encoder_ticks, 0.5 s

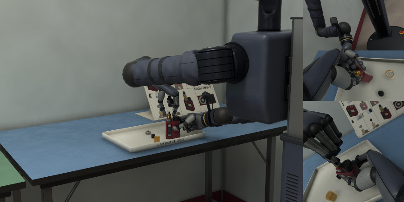R joints 31 32 -74 115 -28 -64 151, 510 -3 51, 54 73 -42, 80 -60 0, 23, tips 15 27 124, 24 65 126, 6 66 125, -10 43 56, -22 42 51. L joints 80 12 -83 60 116 -95 -98, 523 17 114, 0 0 -100, 84 55 0, 12, tips 15 -28 124, 16 -66 126, 6 -44 74, -10 -40 66, -22 -39 59. Torso joints 630. Base. Camera -810 1141 532, 77 -60 -21, -62 -79 -2
2398,2412,1206,3358,1725,1324,3769,23,15,27,124,24,65,126,6,66,125,-10,43,56,-22,42,51,2960,2186,1104,2726,3365,963,929,12,15,-28,124,16,-66,126,6,-44,74,-10,-40,66,-22,-39,59,630,0,0,2048

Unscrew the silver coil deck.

2398,2412,1206,3358,1725,1323,3769,8,19,58,113,21,46,119,5,53,119,-10,42,56,-21,41,51,2960,2184,1104,2722,3365,962,927,3,15,-33,124,16,-58,126,6,-44,74,-10,-40,66,-21,-39,59,630,0,0,2048
